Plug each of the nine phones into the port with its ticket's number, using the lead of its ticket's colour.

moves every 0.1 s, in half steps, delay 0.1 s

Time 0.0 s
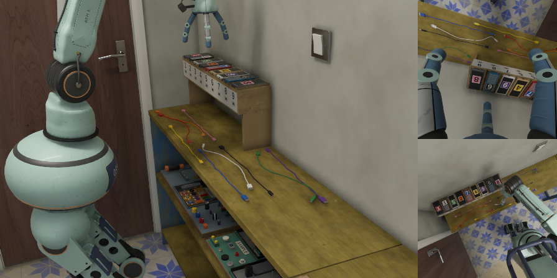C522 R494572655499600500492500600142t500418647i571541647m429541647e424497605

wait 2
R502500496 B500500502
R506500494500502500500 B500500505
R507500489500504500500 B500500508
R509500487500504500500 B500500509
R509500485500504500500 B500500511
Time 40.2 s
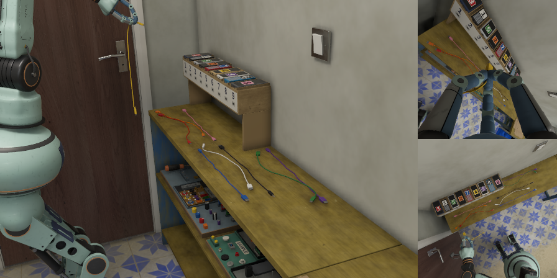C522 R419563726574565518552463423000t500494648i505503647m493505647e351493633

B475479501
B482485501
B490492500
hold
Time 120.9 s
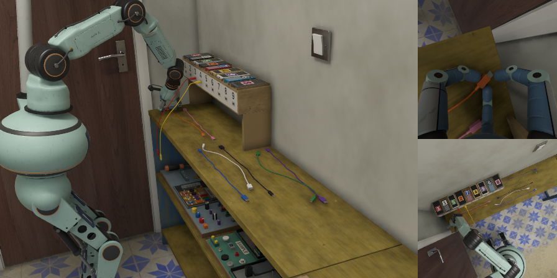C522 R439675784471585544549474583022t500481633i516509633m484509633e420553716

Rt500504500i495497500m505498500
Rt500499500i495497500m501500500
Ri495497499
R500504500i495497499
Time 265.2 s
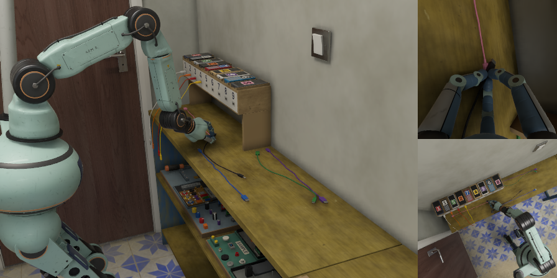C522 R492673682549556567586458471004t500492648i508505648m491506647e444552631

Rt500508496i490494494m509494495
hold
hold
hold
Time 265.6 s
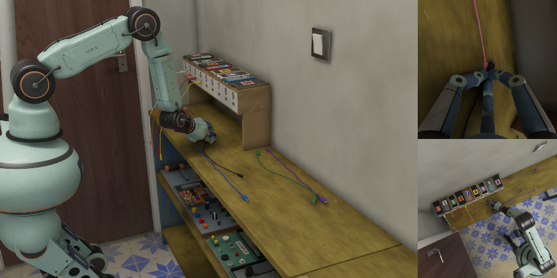C522 R492672682549555567586458471002t500493647i508505647m492506647e444552631

R500502502
R500498502
R500494500
R500488500
R500476500
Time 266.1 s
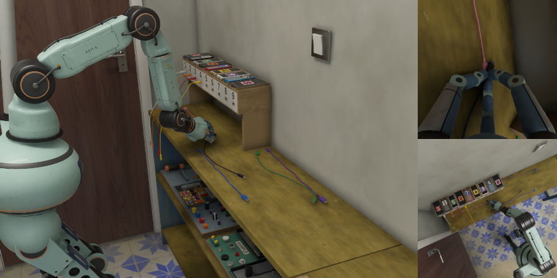C522 R492672682549556567586459471000t500493647i506504647m492506647e443551631

R500466500
R498458500
R500458500
R500472500
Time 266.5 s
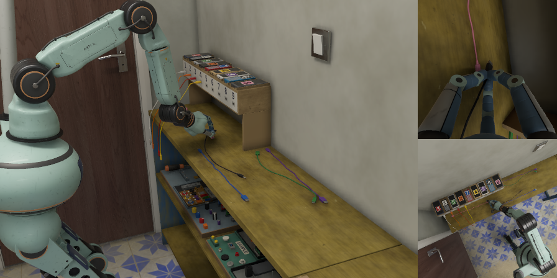C522 R492664682549556567586459471000t500493647i506503646m492506647e440543629

hold
hold
hold
R498496500
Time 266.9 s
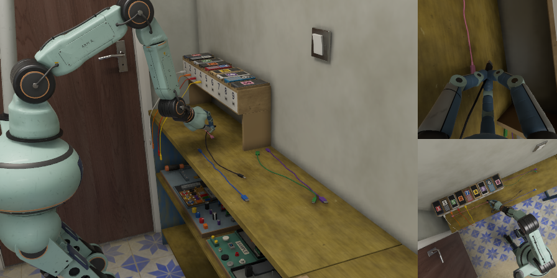C522 R492662682549556567586459471000t500493647i506503646m492506647e440542629

R496490498
R490484497
R484480495500502500500
R478468493500504500500
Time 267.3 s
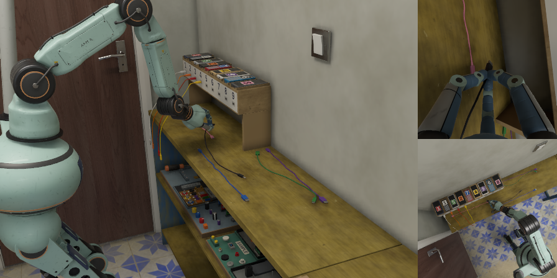C522 R490659681550556567586459471000t500493647i506503646m492506647e438539629

R476456494502506498500
R474444496502510498500
R472434496502512498500
R470424498502516496500
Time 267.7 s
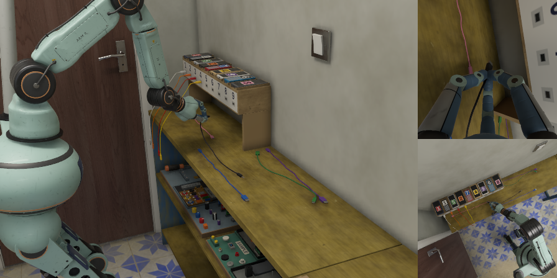C522 R485647680555554564583458464000t500493647i506503646m492506647e430528628

R470418500504520494500
R474412502504522494500
R480410503504522494500
R482408507504524494500
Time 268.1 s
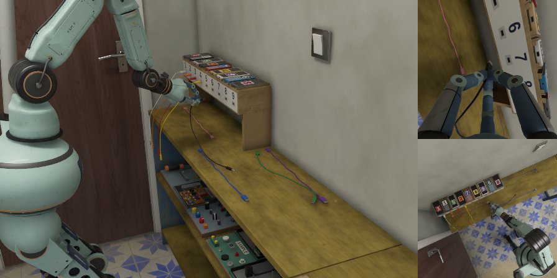C522 R480628680567550555575455451000t500493647i506503646m492506647e416514627

R482412507504524494500
R484414507506522494500
R486418505504522496500
R488422505504522496500
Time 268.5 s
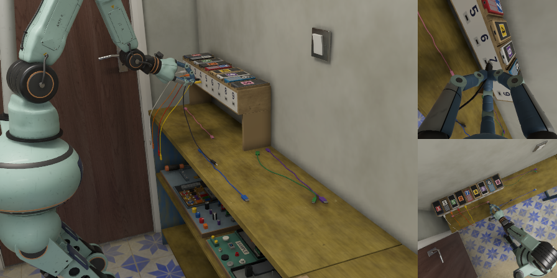C522 R477609681577546545563454438000t500493647i506503646m492506647e401503622

R488424507504520494500
R488426507504520494500
R488426505504520494500
R486426505504520496500
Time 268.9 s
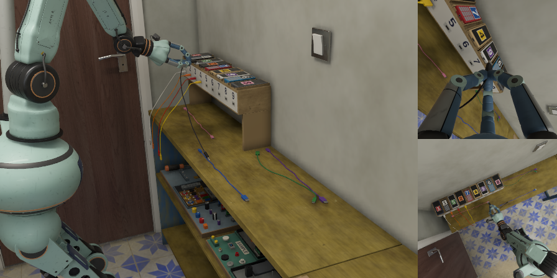C522 R474593682585541534551453428000t500493647i506503646m492506647e390498616

R486424505504520496500
R484426503504520496500
R482430501504518496500
R482434501504516496500
